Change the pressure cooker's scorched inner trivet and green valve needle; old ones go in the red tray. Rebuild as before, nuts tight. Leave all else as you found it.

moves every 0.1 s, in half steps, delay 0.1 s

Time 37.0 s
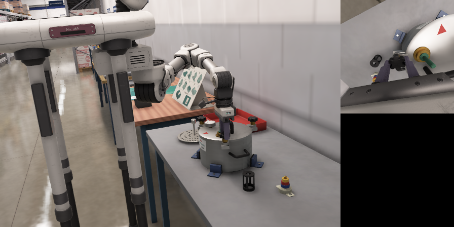C518 R543629553500600500476500597039e519553639

R500498500500384500500
R500498500502390501512e500478494
R500498500500430500500
R500500500500474500500
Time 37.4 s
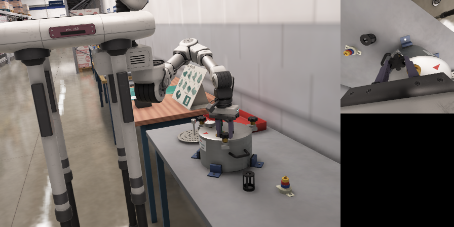C518 R543629553500600500411500546039e518547637

hold
hold
hold
R500500500500508500500
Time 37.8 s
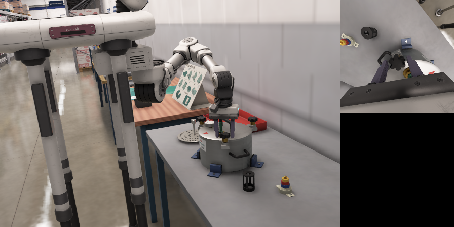C518 R543629553500600500406500535051e518547637

R500500500500548500500
R500500500500592500500
R500500500500614500500
R500500500500618500500
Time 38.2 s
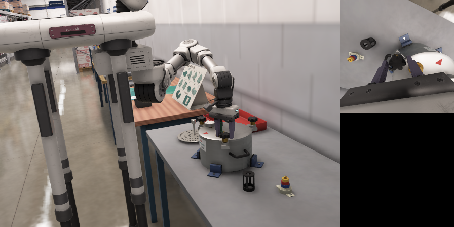C518 R543629553500600500432500573051e518549638

R500500500500618500500
R500500500500616500500e505530504
R500500500500616500500
R500500500500618500500
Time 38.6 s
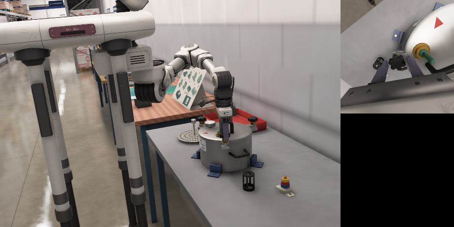C518 R543629553500600500512500599051e519554639

R500500500500618500500
R500500500500618500500
R500500500500618500500
R500500500500616500500
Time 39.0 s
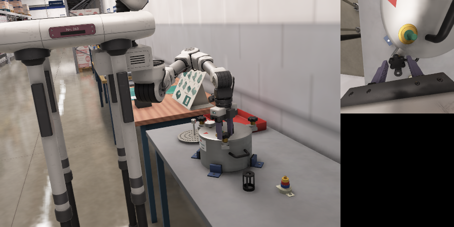C518 R543629553500600500589500545051e520560640

R500500500500616500500e504524501
R500500500500618500500
R500500500500618500500
R500500500502616501500
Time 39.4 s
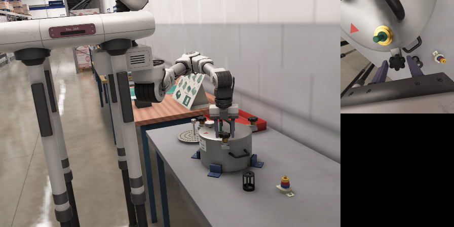C518 R543629553500600500596500471051e520563640

R500500500500616500500
R500500500500618500500
R499500502500618500500e499520502
R500500500500618500500
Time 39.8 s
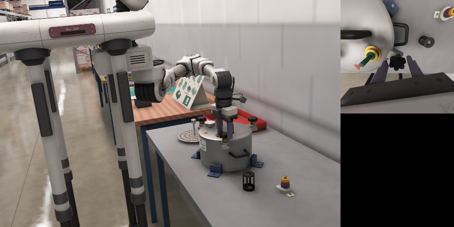C518 R543629553500600500539500408051e520566641

R500502500499616502500
R500500500502616501500
R500500500500618500500
R500500500500610500460
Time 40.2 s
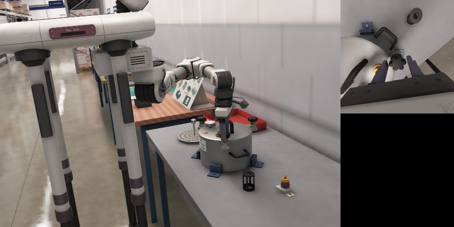C518 R543629553500600501455501411051e521570641

R500500500500568500460
R500500500500526500460
hold
R500500500
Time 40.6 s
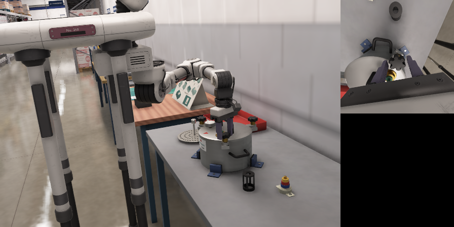C518 R543629553500600501422500437045e521571641

R500500500500498500460
hold
hold
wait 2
R500500500500452500500
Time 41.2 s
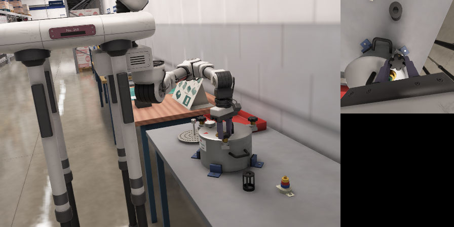C518 R543629553500600500422500437039e521571641

R500500500500404500500e501494498
R500500500500384500500
R500500500500382500500
R500500500502382501500
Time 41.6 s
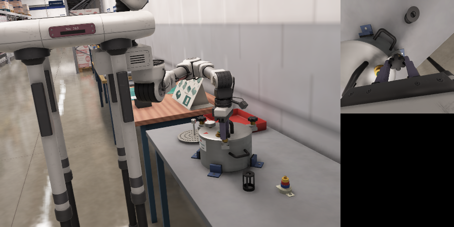C518 R543629553500600500468500405039e521570641

R500500500502382501500
R500500500502382501500
R500500500502384501500
R500500500502384501500
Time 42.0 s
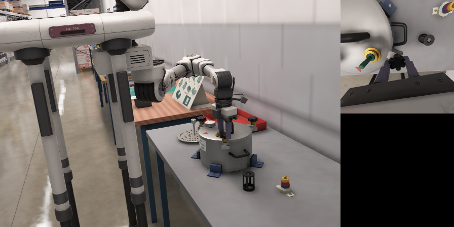C518 R543629553500600500553500415039e520566641

R500500500502382501500e500488500
R499500502502382501500
R499500502500382500500
R500500500500382500500
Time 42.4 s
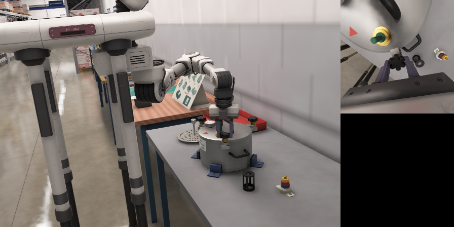C518 R543629553500600500599500485039e520563640

R500500500502384501500
R500500500500384500500
R499500502500382500500
R499500502500382500500e496484499
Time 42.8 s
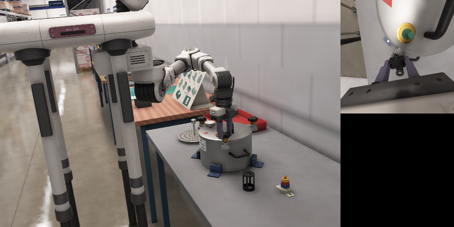C518 R543629553500600500575500566039e519558640

R500500500500382500500
R500500500500382500500
R500500500500382500500
R500500500500384500500
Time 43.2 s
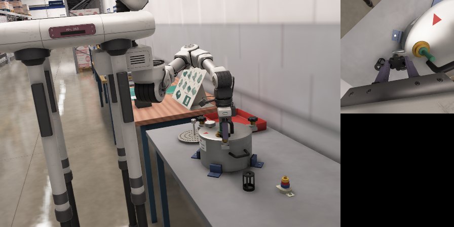C518 R543629553500600500497500600039e519554639

R500500500500384500500
R500500500500382500500
R500500500500390500512e497480495
R500500500500430500500
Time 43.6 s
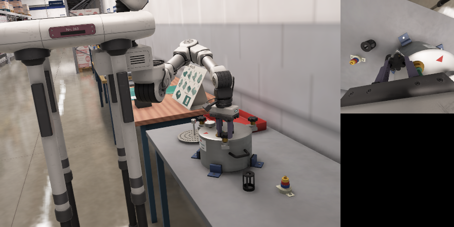C518 R543629553500600500416500554039e518547637

hold
hold
hold
hold
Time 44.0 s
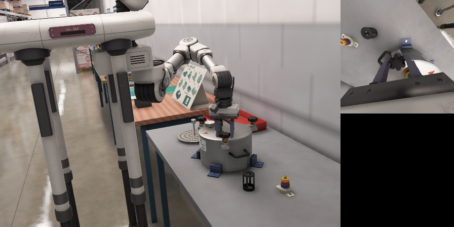C518 R543629553500600500407500536051e518547637

R500500500500508500500
R500500500500548500500
R500500500500592500500
R500500500500612500500
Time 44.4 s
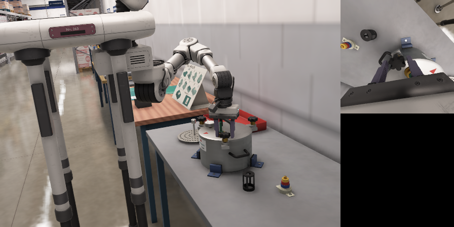C518 R543629553500600500413500549051e518548637

R500500500500616500500
R500500500500618500500e502528509
R500500500500618500500
R500500500500618500500
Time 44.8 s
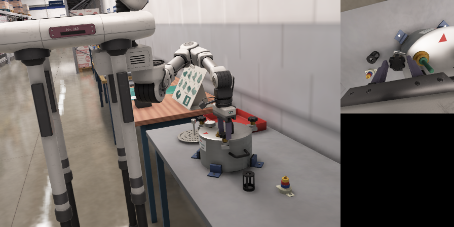C518 R543629553500600500490500600051e519554639

R500500500500618500500
R500500500500616500500
R500500500500616500500e503526503
R500500500500618500500
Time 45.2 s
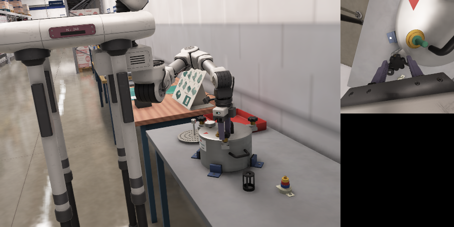C518 R543629553500600500562500579051e519557640

R500500500500618500500
R500500500500616500500
R500500500500616500500
R500500500502618501500
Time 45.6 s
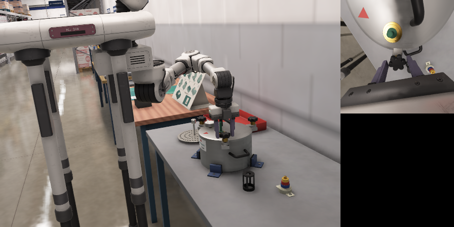C518 R543629553500600500600500492051e520563640

R500500500502618501500
R500500500499618502500e504526499
R500500500499616502500
R500502500500616500500
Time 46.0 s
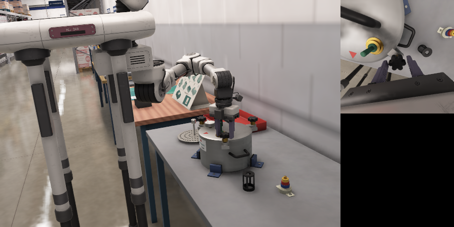C518 R543629553500600500558501418051e521567641

R500502500500618500500
R500500500500618500500
R500500500500616500500
R500500500500616500500
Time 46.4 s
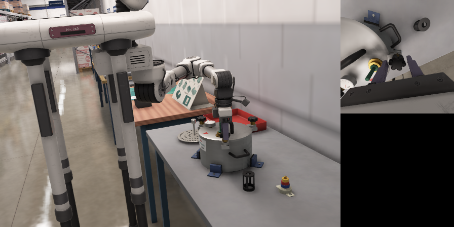C518 R543629553500600501486501401051e521569641

R500500500500610500460
R500500500500570500460
R500500500500526500460
R500500500500504500460
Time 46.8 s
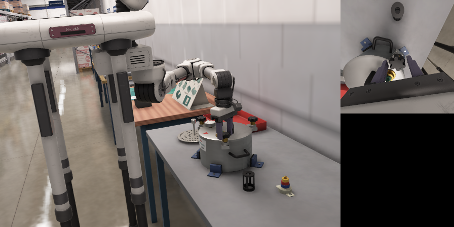C518 R543629553500600501422500437040e521571641

R500500500500498500490
R500500500500498500490
R500500500500500500490
hold
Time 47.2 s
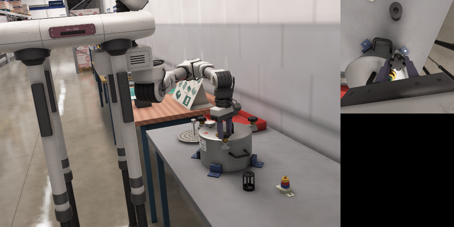C518 R543629553500600501422500437039e521571641

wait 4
R500500500500452500500e500500500
R500500500500402500500
R500500500500384500500
R500500500500384500500
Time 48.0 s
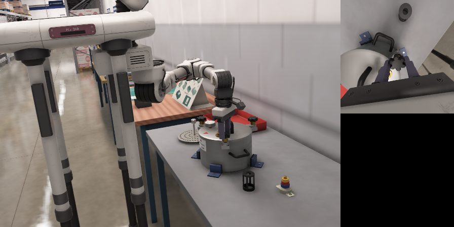C518 R543629553500600501458500409039e521570641

R500498500500382500500
R500498500500382500500e498488501
R500498500500382500500
R500498500500382500500
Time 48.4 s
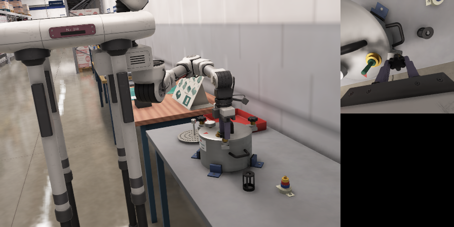C518 R543629553500600500543500410039e520567641

R500498500500384500500
R500500500500384500500
R500498500500382500500e499486498
R500498500500382500500
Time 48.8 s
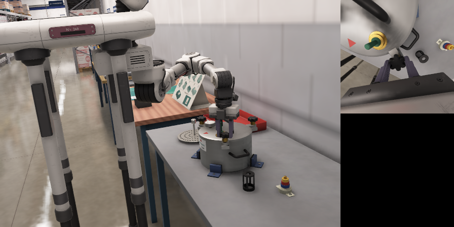C518 R543629553500600500597500474039e520563640

R500498500500382500500
R500498500502382501500
R500498500502382501500
R500498500500384500500e496482499
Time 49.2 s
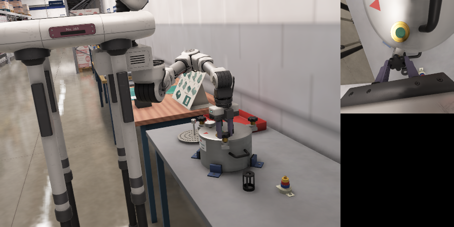C518 R543629553500600500582500558039e520558640

R500498500500384500500
R500498500500382500500
R500498500500382500500
R500498500500382500500
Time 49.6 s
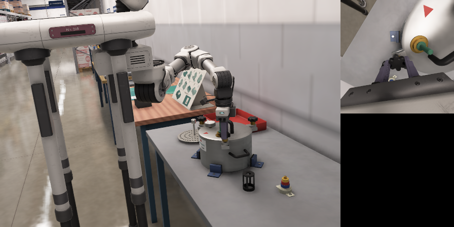C518 R543629553500600500508500600039e519554639

R502498501500382500500e498478493
R502498501502382501500
R502498501500382500500
R502498501500392500512
